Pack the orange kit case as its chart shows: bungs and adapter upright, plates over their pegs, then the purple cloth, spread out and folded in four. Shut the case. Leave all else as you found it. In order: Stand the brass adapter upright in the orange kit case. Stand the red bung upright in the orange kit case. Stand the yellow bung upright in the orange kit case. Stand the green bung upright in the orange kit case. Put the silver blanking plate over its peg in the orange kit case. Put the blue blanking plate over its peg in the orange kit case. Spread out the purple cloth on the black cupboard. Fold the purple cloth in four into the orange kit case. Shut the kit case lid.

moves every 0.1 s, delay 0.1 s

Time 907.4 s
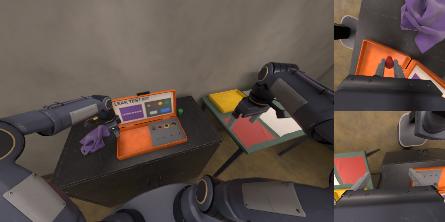C545 R582598327500600500404500471110e564536251 L432636341499600500446500584023e419544270

L549501521500507499500
L550503522500507500500
L550504522500507500500
L551504521501507500500
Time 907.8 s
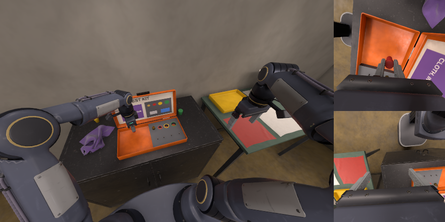C545 R582598327500600500404500471110e564536251 L452637350500600500454500589023e427548281

L550504521501507500500
L550504522501508500500
L548503521500507499500
L546505519500507499500
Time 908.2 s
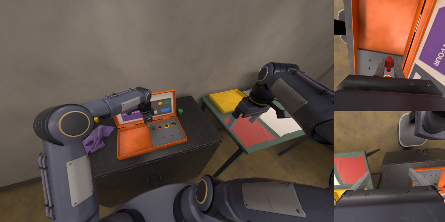C545 R582598327500600500404500471110e564536251 L473639360500600500464500593023e438554292

L537507516501506500500
L527509512501505500500
L515511506
L507513502
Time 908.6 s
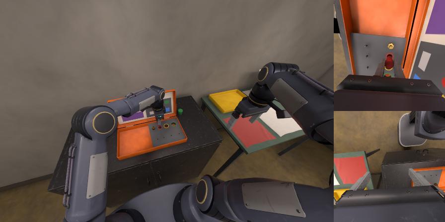C545 R581598327500600500404500471110e564536250 L487643366500600500472500596023e449562300

L502514500
L500512499
hold
L499501499
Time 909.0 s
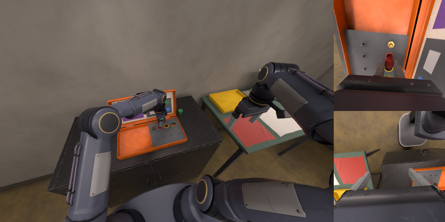C545 R581598327500600500404500471110e564536250 L489648367500600500472500596023e450565302

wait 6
L498499498
L497500499
L497501499
L498503499
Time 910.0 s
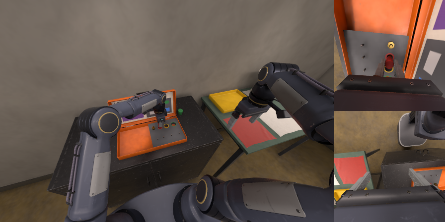C545 R581598327500600500404500471110e564536250 L488648367500600500472500596023e450565302

L499504499
L499505499
L499505499
L499505498
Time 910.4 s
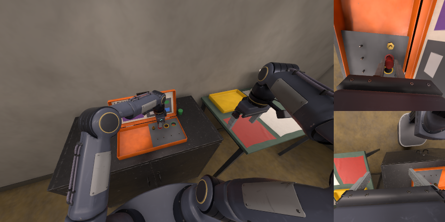C545 R581598327500600500404500471110e564536250 L488650367500600500472500596023e450566303

L499505498
L500504499
L500504499
L499504499
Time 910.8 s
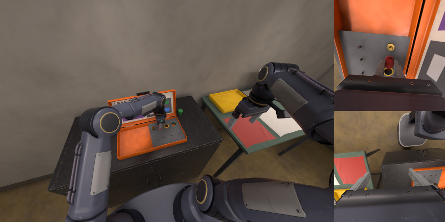C545 R581598327500600500404500471110e564536250 L488653367500600500472500596023e450566303

L499505499
L499505499
hold
L499501499
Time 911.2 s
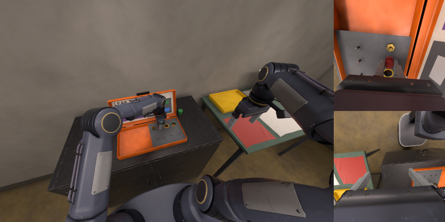C545 R581598327500600500404500471110e564536250 L488655367500600500472500596023e450567304

hold
hold
L499499499
hold
hold
hold
L500499499500500500510
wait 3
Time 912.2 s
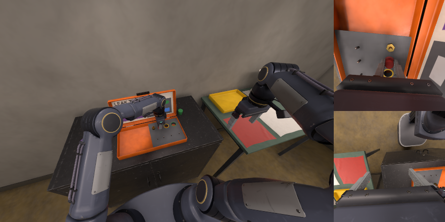C545 R581598327500600500404500471110e564536250 L488655367500600500472500596023e450567304

hold
hold
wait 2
L499489498
L497479498500499499500
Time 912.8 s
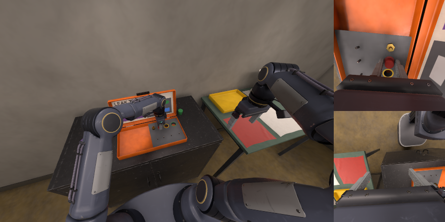C545 R581598327500600500404500471110e564536250 L488655367500600500472500596033e450567304

L488475497501495499500
L476479496502491499505
L461481494503485498500
L451482493503481497508
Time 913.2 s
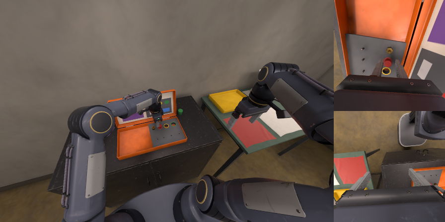C545 R581598327500600500404500471110e564536250 L481646366501600502463498593033e446562300

L446482492504479496500
L445482492504478496503
L446483492504479497500
L447483493503479497504
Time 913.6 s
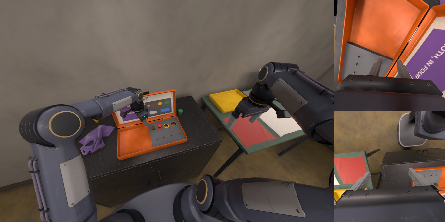C545 R582598327500600500404500471110e564536251 L460638363505600509437496577044e433553290

L446483493503479497500
L446483493504479497503
L445483492504479497500
L445482492504479497503
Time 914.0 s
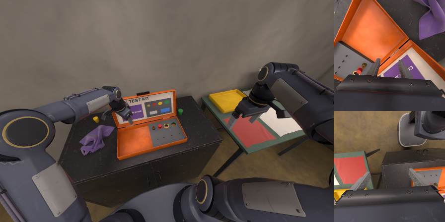C545 R582598327500600500404500471110e564536251 L438632360506599516417496555051e424548280

L445483493504479497500
L445485495504478497504
L447489499504478497500
L448493504503480497500
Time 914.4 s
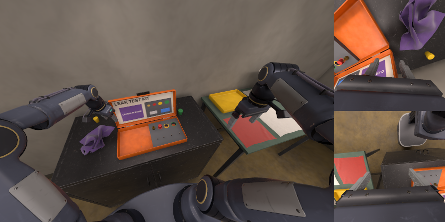C545 R582598327500600500404500471110e564536251 L415625358504597523404498526058e418545271

L450498509502487498500
L450502513501493499500
L452507518
L453511523
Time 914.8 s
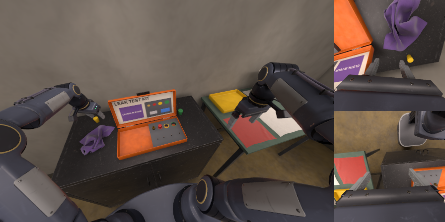C545 R582598327500600500404500471110e564536251 L394625363503597526400501510058e412548273

L455515527
L457517528
L460520527
L467521524501500501500
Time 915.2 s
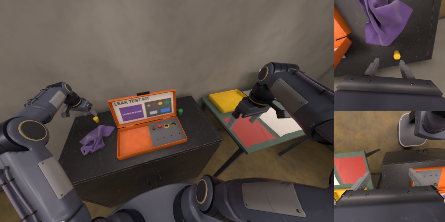C545 R582598327500600500404500471110e564536251 L376632374503597525400501510058e405562286

L480521517
L492519510
L499511504
hold
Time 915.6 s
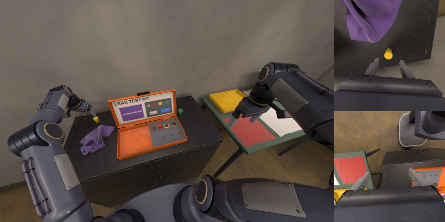C545 R582598327500600500404500471110e565536250 L368640380503597526400500510058e402576295

L500499499
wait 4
L501499499
hold
L501499499
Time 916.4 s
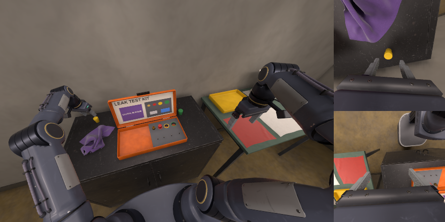C545 R582598327500600500404500471110e564536250 L368641381503596526400500510058e401577295

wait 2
L503510501
L504522504
L504530506
L502529507
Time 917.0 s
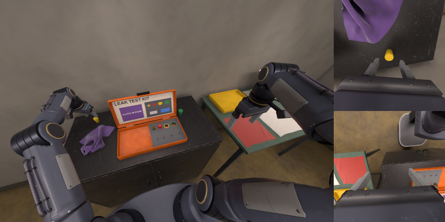C545 R582598327500600500404500471110e564536251 L369645382503597526400500510058e401578296

L501523505
L501516504500500500500
L501508502
hold
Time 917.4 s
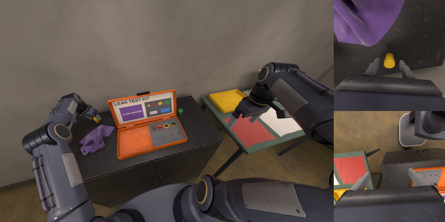C545 R582598327500600500404500471110e565536250 L370655384503597526400500510058e401584299

L500499499
hold
L500499498500500500466
hold
L500499499
hold
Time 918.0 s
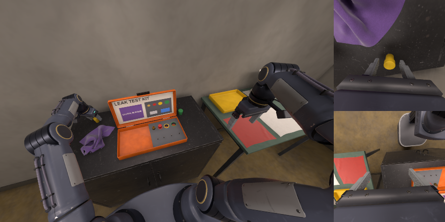C545 R582598327500600500404500471110e564536250 L370656384503597526400500510058e401584299

hold
hold
hold
hold
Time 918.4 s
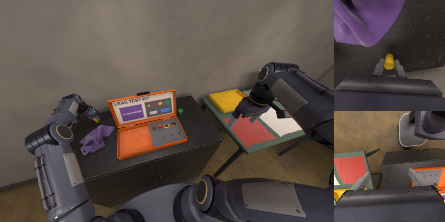C545 R582598327500600500404500471110e564536250 L370656384503597526400500510029e401585300

L501497499
L501487499
L501476498
L505469496
L512470491500501500500
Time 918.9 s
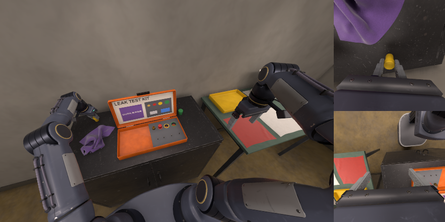C545 R582598327500600500404500471110e565536250 L370651384503597526400500510029e402583299

L524474483500502500500
L535478476500504500500
L542482471500504500500
L545485470500504500500
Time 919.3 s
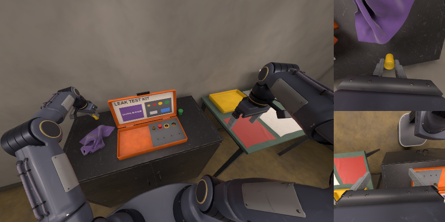C545 R582598327500600500404500471110e564536250 L379641378503597526401500513029e405568291

L545486470499504500500
L546486470499505499500
L546485470500505499500
L546486472500504500500
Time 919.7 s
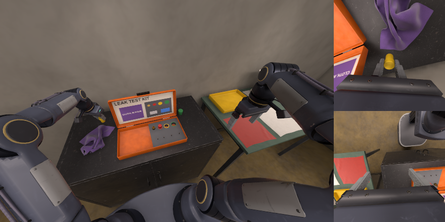C545 R582598327500600500404500471110e564536251 L397635367504597526402500519029e411553279

L546488475500504500500
L547491479499504500500
L548493483499505499500
L548494487499505499500
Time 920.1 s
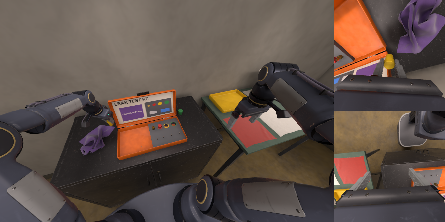C545 R582598327500600500404500471110e564536251 L416630357506596526403499525029e417545269

L548496490500504500500
L549498493500504500500
L549501498500504500500
L550503501500505499500
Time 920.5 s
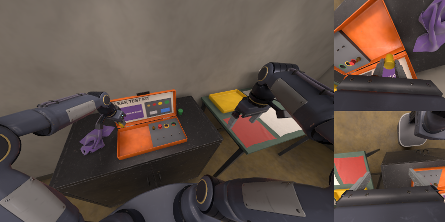C545 R582598327500600500404500471110e564536251 L436629353507597525405499530029e422542267

L549505505500505500500
L549506508500504500500
L550508512500504500500
L551509515501504499500
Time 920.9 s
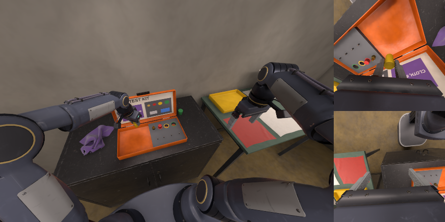C545 R582598327500600500404500471110e564536251 L457631355509597524407500537029e429543273

L551511517501505499500
L551511517501505500500
L551511517500504500500
L548510517500504500500
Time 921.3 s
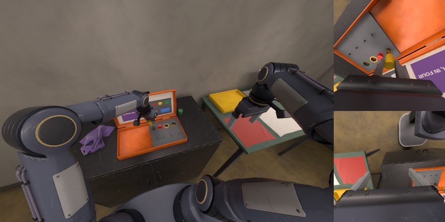C545 R582598327500600500404500471110e564536251 L478636363511597523410500543029e440547284

L542512515501504499500
L535513512501503499500
L522513507501502500500
L512514503
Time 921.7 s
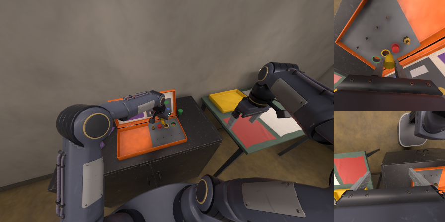C545 R581598327500600500404500471110e564536250 L496641369512597523412500547029e451555293

L504514501
L500514499
L499509499
hold
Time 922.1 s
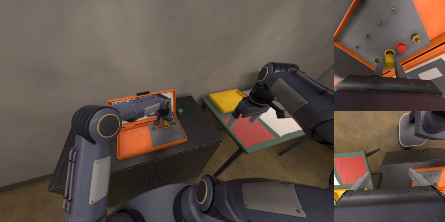C545 R581598327500600500404500471110e564536250 L499647370512597523412500548029e454558296

hold
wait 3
L498499499
hold
hold
